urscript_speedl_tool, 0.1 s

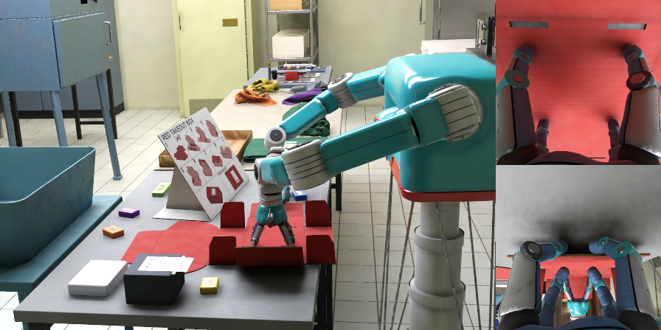R 58 689 1950, -3 80 -61, 66 -44 -61, 40, tips 0 -27 123, 27 0 123, 0 27 123, -26 0 123. L 33 701 1632, 0 100 0, -75 0 -66, 126, tips 0 73 123, 73 0 123, 0 -73 123, -73 0 123. Base. Camera 714, -1 28 96, 100 4 0

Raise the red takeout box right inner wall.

speedl(in_tool([-0.024, 0.020, -0.035, -0.19, -0.21, -0.01]), a=5) # right
rq_move(172) # right
set_thumb([0.000, 0.000, 0.000]) # right
set_index([0.000, 0.000, 0.000]) # right
set_middle([0.000, 0.000, 0.000]) # right
set_ring([0.000, 0.000, 0.000]) # right
speedl(in_tool([0.000, 0.000, 0.000, 0.00, 0.00, 0.00]), a=5) # left
rq_move(18) # left
set_thumb([0.000, 0.000, 0.000]) # left
set_index([0.000, 0.000, 0.000]) # left
set_middle([0.000, 0.000, 0.000]) # left
set_ring([0.000, 0.000, 0.000]) # left
set_base([0.000, 0.000, 0.00])
